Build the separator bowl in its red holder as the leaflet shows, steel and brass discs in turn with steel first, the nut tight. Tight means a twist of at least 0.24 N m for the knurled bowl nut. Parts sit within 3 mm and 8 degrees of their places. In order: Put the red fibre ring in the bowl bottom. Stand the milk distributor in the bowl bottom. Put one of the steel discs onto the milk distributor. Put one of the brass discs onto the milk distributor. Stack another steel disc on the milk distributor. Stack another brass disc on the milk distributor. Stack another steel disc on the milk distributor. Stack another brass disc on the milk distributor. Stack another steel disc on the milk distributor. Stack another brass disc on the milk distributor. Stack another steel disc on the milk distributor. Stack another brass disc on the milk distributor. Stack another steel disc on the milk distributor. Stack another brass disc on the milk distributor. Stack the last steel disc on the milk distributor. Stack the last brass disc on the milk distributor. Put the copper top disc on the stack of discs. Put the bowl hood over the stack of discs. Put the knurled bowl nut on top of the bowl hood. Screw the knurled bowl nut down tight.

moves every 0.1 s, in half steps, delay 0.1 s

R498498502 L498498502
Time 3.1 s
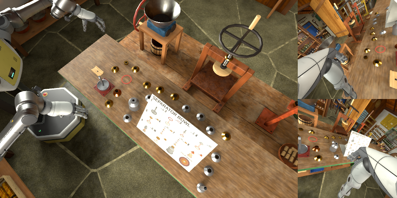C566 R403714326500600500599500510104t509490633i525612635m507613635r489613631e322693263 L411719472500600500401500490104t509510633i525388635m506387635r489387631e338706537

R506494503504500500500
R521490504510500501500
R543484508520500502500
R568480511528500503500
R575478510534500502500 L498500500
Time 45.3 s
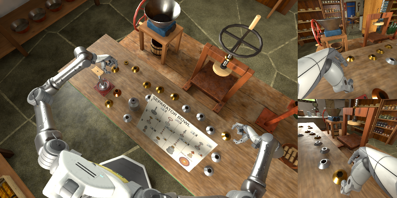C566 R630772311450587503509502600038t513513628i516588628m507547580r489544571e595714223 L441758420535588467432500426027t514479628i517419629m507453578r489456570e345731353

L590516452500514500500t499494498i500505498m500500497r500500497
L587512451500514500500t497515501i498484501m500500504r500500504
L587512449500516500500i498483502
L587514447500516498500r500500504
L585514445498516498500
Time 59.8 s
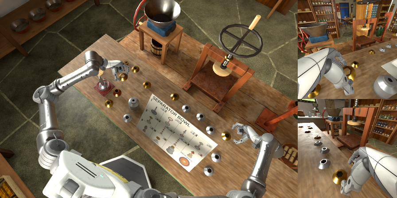C566 R630772311450587503509502600038t513513628i516588628m507547580r489544571e595714223 L456746400534587463427499432031t514482626i517418624m507452568r489453560e349731356

L397470513t502472491e437458470
L397474515498498500500t502472491e444470468
L397480519500496500500t502472491e450474467
L399490518t502472492
L407496516498498502500t502472492
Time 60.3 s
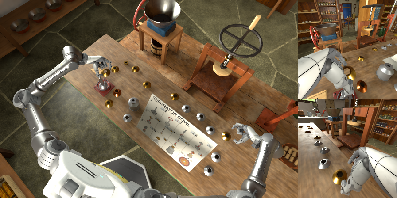C566 R630772311450587503509502600038t513513628i516588628m507547580r489544571e595714223 L429739404535586464430499429031t514482625i517418624m507452568r489453560e331721346

L431506511498498502500t503472492
L456510505t503472491
L478508498t503472492
L492502497500500500500t503472492
Lt503472492
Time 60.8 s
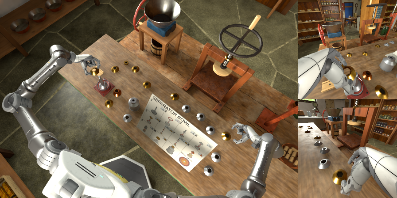C566 R630772311450587503509502600038t513513628i516588628m507547580r489544571e595714223 L413740407535586464431498428031t514482625i517418624m507452568r489453560e324718340

Lt503472492
R498496498 L502500496t503472492
R495488492500496502500 L514502484t503472492i504526491
R491480487500492504500 L527508473t503472492
R473486475499484506500 L529530469t503472492
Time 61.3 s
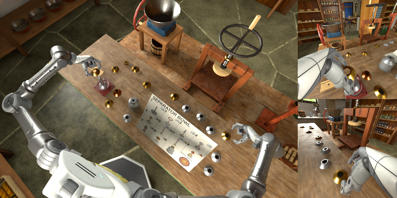C566 R629771310449586502507502600038t513513628i516588628m507547580r489544571e595714223 L415741405535586464431498428031t514482625i517418624m507452568r489453560e324718340

R454500463499474506500 L523554473500498500500t503472491
R447514453501470506500e500502484 L512566485t503472491
R450518445501468506500 L503566494t503472491
R457512436500466502500 L498556498t503472492
R463500431502466498500 L498550500t503472492
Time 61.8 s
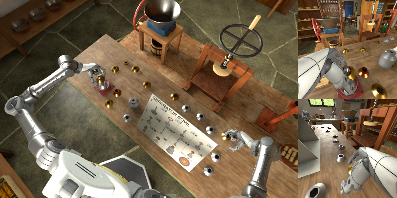C566 R618773298447584489482502598038t513513628i516588628m507547580r489544571e595713218 L420756401535586464431498427031t514482625i517418625m507452568r489453560e323725338

R461488430502468496500 L498554498t503472492
R459484434501472494500 L498558498t503472492
R463492452500480496500 L498552498t503472491
R473504471500488498500 L498542498t501480495i502520493
R484506486 L500524500t501493499i501507498
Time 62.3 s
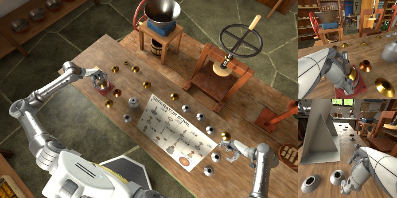C566 R608772283455586478459502591038t513513628i516588628m507547580r489544571e594708206 L420771400535586464431498427030t514481625i517417625m507452568r489453560e324733336

L500510498t500500501i500500501
R498498498500500500500 Lt500501501i501499501
Li500499502
Lt499504502i500496503m500501502r500501502
L498496500t498507505i499493506m500501506r500503506
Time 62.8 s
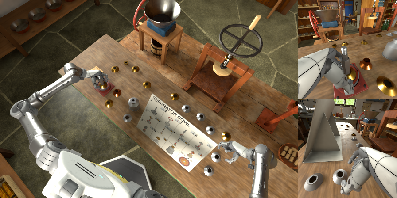C566 R607772281455587478458502591038t513513628i516588628m507547580r489544571e593707204 L420773400535587464431498427032t514482626i517416626m507452568r489453560e325734335

L494478505t498508504m500502508r500503507
L487458509i500496503m500501508r500502507
L476438519500498500500i500498501m500500506r500501505
L467426532502492500500t500501500
R500498498 L456430545502484498500t500499500m500499502r500500502
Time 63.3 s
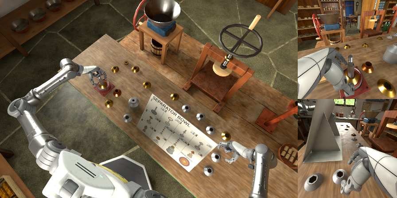C566 R607772282455587478458502591038t513513628i516588628m507547580r489544571e593707204 L416763404536587465432498426043t512490631i516409632m507454579r489457570e324730336

L447440554502476498500
L447460556500472498500
L455478549502470500500
L469490533502476500500
L484494516502484500500
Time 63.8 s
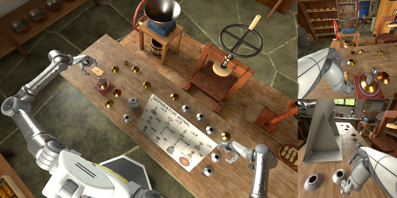C566 R608772281455587478458502591038t513513628i516588628m507547580r489544571e593707204 L404752418544587475451500413042t512489631i516409632m507453580r489457571e321722336

L492498505502490500500
hold
L500500498500500500500
L500498498
hold
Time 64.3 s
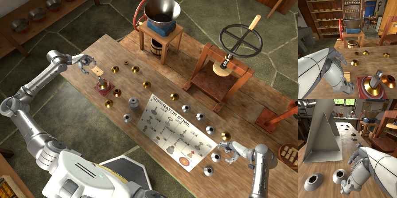C566 R607772281455587478458502591038t513513628i516588628m507547580r489544571e593707204 L403752420545587478456500410042t512489631i516409632m507453580r489457571e320722335

R498500498
R491512495
R483528492
R479538488500498500500e500504498
R476540486e500504498
R479534488e499510494 Le502496504
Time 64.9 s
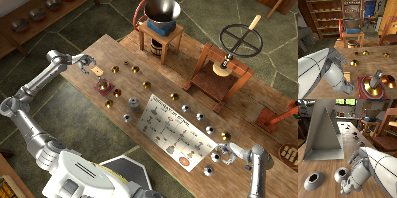C566 R605778280455586477458502591038t513513628i516588628m507547580r489544571e593708203 L403752420545587478456500410042t512489631i516409632m507453580r489457571e320722335

R483526490t500502498i500498498
R491514493t501505495i500495495
R493514495i500495496
Ri500494497
Rt500502499i500494499
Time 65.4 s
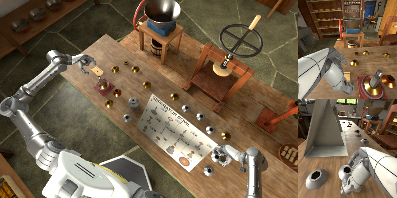C566 R601783278456587477457502590032t514517623i516584624m507547580r489544571e593709202 L403752420545586478456500410042t512489631i516409632m507453580r489457571e320721335

R500506498
Rt500508503i501491498m500500499r500500499
Rt501519501i503482495m500500496r500500497
R502502498t502528497i504475491
R503486506t502528495m500500497r500500497
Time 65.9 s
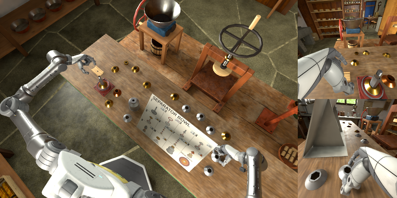C566 R601783279456587477457502590031t514517624i517582623m507547578r489544570e593709202 L403752420545586478456500410042t512489631i516409632m507453580r489457571e320721335

R504462518t502528493i504473490m500500497r500500497
R506432538t502529491m500500497r500500497
R505414552502502500500t502529491m500500497r500501497
R502408562t502529491m500500497r500501497
R499412566500504500500t502529491m500500497r500501497
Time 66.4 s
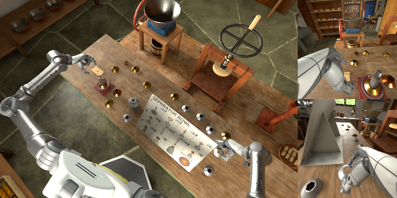C566 R603771286456587477458502591031t514517626i516581624m507548573r489544565e594706205 L403752420545587478456500410042t512489631i516409632m507453580r489457571e320721335

R493414571500506500500t502529491m500500497r500501497
R487416572500508500500t502529491m500501497e505484550
R479418573500508500500t502529491r500501498e503484550
R473420573500508500500t502529491e501488550
R469422572502508500500t502529491e499486548
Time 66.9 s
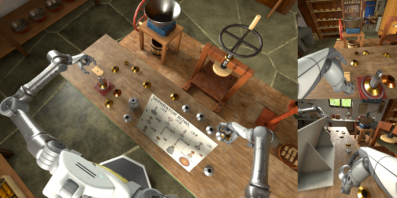C566 R601748306454587479463503593031t514517626i516581624m507548568r489546561e595703217 L403752420545587478456500410042t512489631i516409632m507453580r489457571e320721335

R465426572502510500500t502529491
R457430573500510500500t502529491
R451430571502510500500t502529491
R445436570502512500500t502529491
R441438568502514500500t502529491
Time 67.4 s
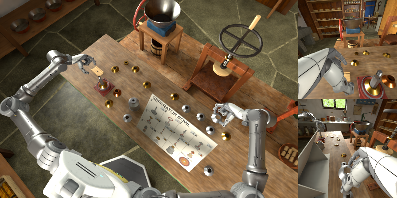C566 R590729326453587483471502596031t514517625i516581624m507549568r489546560e595698230 L403752420545587478456500410042t512489631i516409632m507453580r489457571e320721335

R435442567500514500500t502529491i504474491
R430446564500512500500t502529491e491478545
R426450562502514502500t502529491
R422452560502514502500t502529491
R418458559502514500500t502528491
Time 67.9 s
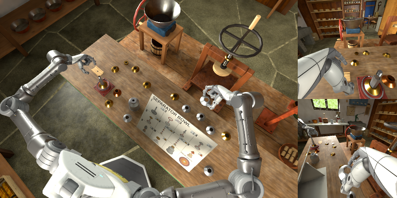C566 R573713345451587489483503598031t514518625i516582624m507549568r489546560e593693242 L403752420545587478456500410042t512489631i516409632m507453580r489457571e320721335

R413462555502516500500t502528491
R411468551502516500500t502528491e485480546
R409472550502516500500t502528491e483480546
R404476546502516500500t502528491e479482552
R402482542502516500500t502528491e479486548
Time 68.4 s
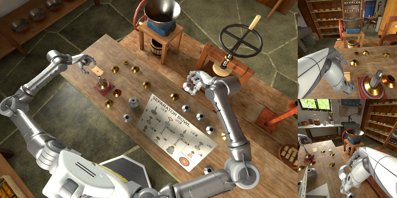C566 R549704361451587496497502600031t514518625i516582625m507549568r489546560e589688254 L403752420545587478456500410042t512489631i516409632m507453580r489457571e320721335

R400488541502518502500t502528491e476488555
R399490537500518502500t502528491e472486557
R397496533500518500500t502528491e468488560
R395498531502518500500t502528491e464492562
R394504527502516502500t502528491e462492560
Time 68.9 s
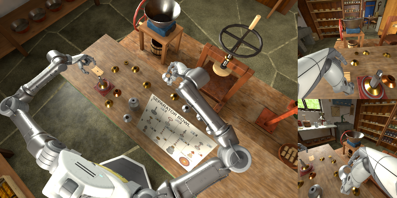C566 R522701373451587504512503599031t514518625i516582625m507549568r489546560e582683268 L403752420545587478456500410042t512489631i516409632m507453580r489457571e320721335

R396510525502516502500t502528491e456496565
R396514521500518500500t502528491
R395518519500518500500t502528491
R395522517502518500500t502528491
R395526515502518502500t502528491
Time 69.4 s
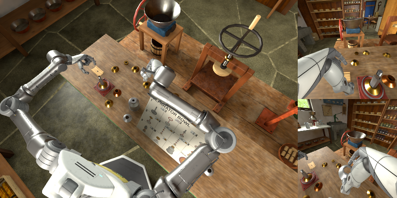C566 R493704381452587512528502596031t514518625i516582625m507549568r489546560e570682285 L403752420545587478456500410042t512489631i516409632m507453580r489457571e320721335

R395532513500518502500t502528491e430508566
R399536513500518500500t502528491e424508564
R401540510502516500500t502528491e418514563
R401546510502516500500t502528491e416520559
R405550512500516500500t502528491e409524556
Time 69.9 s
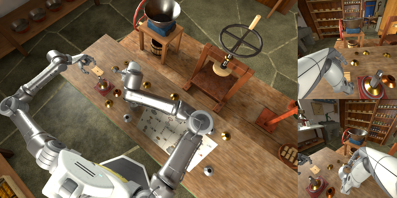C566 R467712385454587519542502591031t514518625i516582625m507549568r489546560e551684303 L403752420545587478456500410042t512489631i516409632m507453580r489457571e320721335

R405552512500516500500t502528491e409528550
R409558515502514500500t502528491i505473490e408534544
R413560517502514502500t502528491e405534538
R418562523500510502500t502528491
R426558526500508500500t502527491
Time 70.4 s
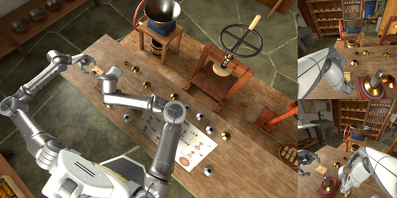C566 R439729391458587526555502583031t514518625i517582625m507549568r489546560e526691315 L403752420545586478456500410042t512489631i516409632m507453580r489457571e320721335

R444546524t501527491
R464532520t502527491
R485516510t502527491
Rt502527491
Rt502527491
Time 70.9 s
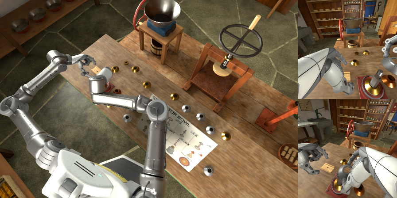C566 R425741397459587527558502581031t514518625i518582625m507549568r489546560e510698319 L403752420545586478456500410042t512489631i516409632m507453580r489457571e320721335

R502496498t502527491
R498498500t502527492
R485502510t502527492
R472508517502502500500t502527492e458504504
R470530517502504500500t502527492e452514505
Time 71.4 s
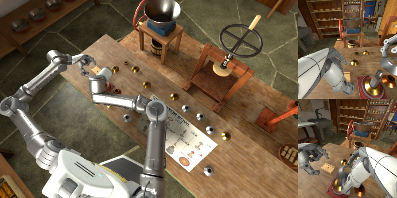C566 R424741398459587527558502581031t514518624i518582625m507549568r489546560e509699319 L403752420545586478456500410042t512489631i516409632m507453580r489457571e320721335

R477554514t502527492e460516504
R489564507500502502500t502527492e472506503
R498560500t502527492e480492500 Le505500506
R502552496t502527492e482494500
R502546496t503527492e488508501
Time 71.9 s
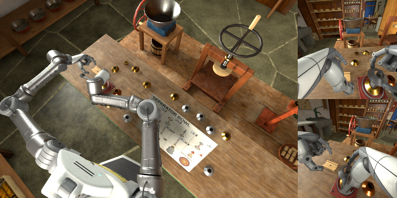C566 R419755402459586529560502580031t514518624i518582625m507549568r489546560e500699320 L403752420545586478456500410042t512489631i516409632m507453580r489457571e320720335

R502548496t503527492e488526501
R502556498t503527492e490542499
R502548498t503527492e488534499
R502538496t502521494i502479493
R502520496t500507499i500493499
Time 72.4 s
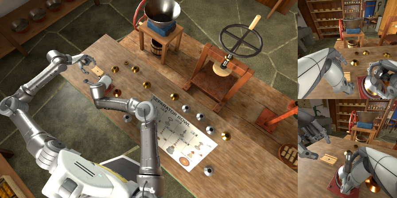C566 R419769402459586529560502580031t514518624i518582625m507549568r489546560e498705320 L403752420545586478456500410042t512489631i516409632m507453580r489457571e320720335

R502508498t500500501i500500501
Rt500499501i501501501
Rt500499501i501502501
Rt499498502i500502502
R502494496t499494505i499506505m500499505r500498505
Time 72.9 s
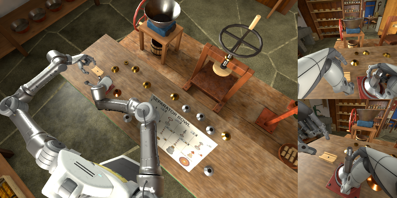C566 R419772402459586529560502580032t514518625i518583626m507549568r489546560e498707320 L403752420545586478456500410042t512489631i516409632m507453580r489457571e320720335

R507474493t498493504i498506505m500499506
R515452488t499494503m500500506r500499506
R530432483498498498500t499498500i499502501m500500506r500499506e536450500
R546418481496496498500t501502498i500499498m500499507r500499506e552438497 L504498498
R559412484489488495500t501506497i500498500m500499505e559432492 L522498500500504502500
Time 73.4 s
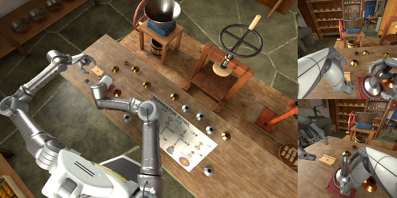C566 R422763400459587528560502580042t512510631i516590632m507548575r489544567e503701320 L403752420545586478456500410042t512489631i516409632m507453580r489457571e320720335

R567414489483478494500t501509497i500493500m499500500r501500500e565426485 L545498503499510506500t501499498i500502498
R574418492483476494500t500501500i500499500m500501500r500500501 L571502507499520508500t500497500i500503500
R580422492485478495500t500503500i501495499m500500499r500500499 L593504508499526510500t501487499i501513499m500500498r500500498
R581426490488480497500t500507500i501491498m500500497r500500497 L605506505497528510500t501499498i500501498m500500501r500500501
R583428487490480499500t500513498i501486497 L611506503497526508500t500493498i500507498m500500499r500500499
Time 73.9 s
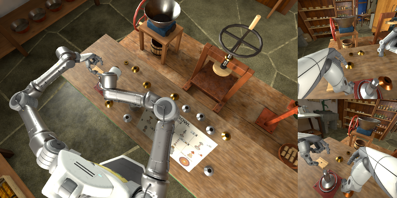C566 R440742397460591511546509588034t514517628i517586631m507547579r489543571e522683315 L417753421537588471445496417035t513485630i517413632m507453580r489457571e331724345

R585432483492482499500t499494500i499506499m500500502r500500502e563460467 L612508496499524506500t500487497i501512497m500500497r500500497
R589436483494484501500e565464463 L610510493499522506500t499503500i499497500m500500501r500500501
R590442481494484501500 L607510489498520504500t498508499i499491499m500500502r500500502
R594446480496486500500 L609510487500518502500
R596452478496486502500 L609512483500518502500
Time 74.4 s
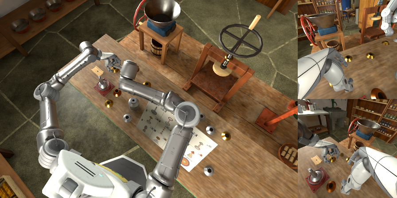C566 R461726393459591500533515593035t513515628i516587629m507547580r489543571e541672305 L443756421525589462429490430026t514479628i517419630m507453579r489457570e357728360

R596458476498488502500 L606512479498518500500i500499500
R598464474500488502500e561494451 L606512475498516500500
R599468470500488502500 L606512471500516500500
R601472465500488502500 L603510467500516498500
R601478465500490504500 L603512465500516498500
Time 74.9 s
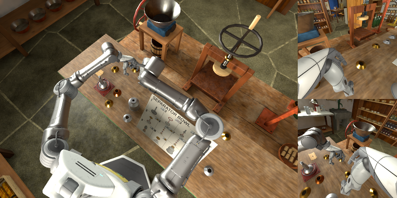C566 R490714386458590493520516597038t513513628i516588629m507547580r489543571e559670291 L475760415516589456417488445037t513486627i516412629m507453580r489457572e381730366

R601486463502490504500 L603510463500514498500
R601492461502490502500e552514442 L603510461500514496500
R600496459502492502500e547514445 L600508459500514496500
R598502458502492504500e545520445 L598508458500514496500
R598508456502492504500e542524443 L598508458500512496500
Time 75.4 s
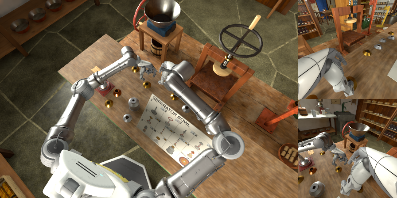C566 R517711377456589491510515598038t513513628i516588629m507547580r489543571e575673275 L502763406511588453410489458037t513486627i516412629m507453580r489457572e405731366

R596514456502492502500e538526442 L598508458499512494500
R594518454504492502500e534526444 L598510458501512492500
R592524452504494504500 L598510458501512492500
R590526452502494504500 L592514456501514492500
R590532452502494502500 L584518459501512492500
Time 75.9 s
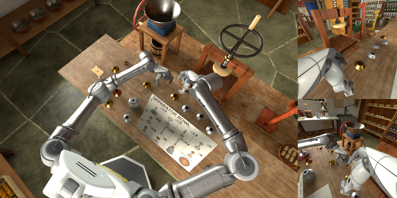C566 R544716365454588492503511599038t513513628i516588629m507547580r489543571e586680257 L530767395509587451405493470037t513486627i516412629m507453580r489457572e431727360

R586536453504494502500 L559524466501508494500
R583538451504494502500e517526452 L531524471502506496500
R579542450502496502500e514522458 L510514485
R577544450502496502500e512526461 L499500494502500498500
R577550450502496502500e511530467
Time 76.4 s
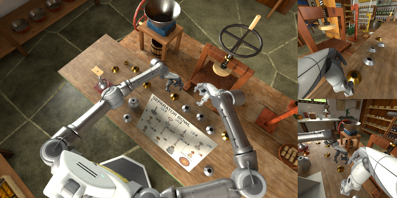C566 R568726352452587492498508600038t513513628i516588629m507547580r489543571e592686242 L545773387509586450403497477037t513486627i516412629m507453580r489457572e449723351

R575554450502496500500e509530473
R571556450504496500500e507530475 L493498495
R569560451504496502500e506532479
R567562451e504532481
R563566451502498500500e505532489
